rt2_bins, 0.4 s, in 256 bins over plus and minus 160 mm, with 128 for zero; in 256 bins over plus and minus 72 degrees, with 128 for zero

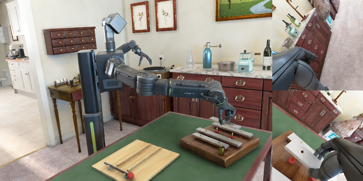R 568 -504 117, 1 0 -100, 86 51 1, 26, tips 14 20 104, 20 58 105, 5 59 105, -8 36 47, -18 35 43. L 320 453 282, 0 0 -100, -100 0 0, 81, tips 13 10 103, 18 -89 104, 3 -90 105, -11 -90 102, -24 -88 86. Base. Camera 87 -1487 568, 7 96 -25, 99 -9 -7

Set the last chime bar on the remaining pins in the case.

0 128 129 120 127 126 128 220 128 128 128 128 128 128 128 128 128 128 128 128 128 128 128 128 128 128 128 128 128 0 128 128 128 128 128 128 128 128 128 128 128 128 128 128 128 128 128 128
